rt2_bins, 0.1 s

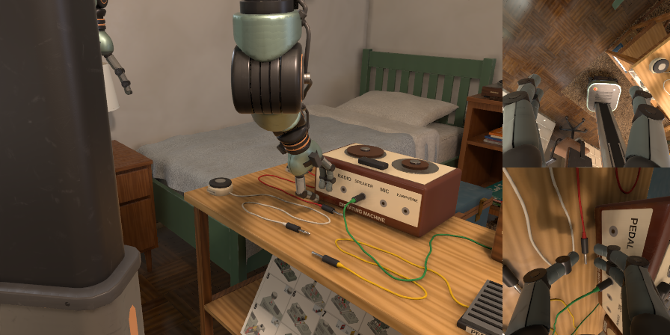R 466 -330 63, 37 -35 -86, 63 -58 51, 21, tips 0 -19 145, 12 19 147, -12 19 146. L 585 254 276, 0 0 -100, 0 -100 0, 126, tips 0 75 145, 12 -74 147, -12 -74 147. Base. Camera -523 -309 476, 93 14 -34, 14 -99 -1

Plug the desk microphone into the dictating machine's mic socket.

0 127 120 126 127 127 128 212 128 128 128 128 128 128 128 128 128 128 128 128 128 128 128 0 128 128 128 128 128 128 128 128 128 128 128 128
